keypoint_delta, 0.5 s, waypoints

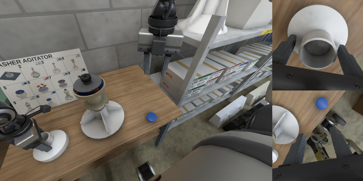R 63 195 288, 0 100 1, 97 0 -22, 46. L -386 450 148, 0 100 0, 72 0 -69, 78. Base. Camera 516, 0 71 71, 100 0 0

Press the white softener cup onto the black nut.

R500500500 L499500500472500529532500471 B500500500
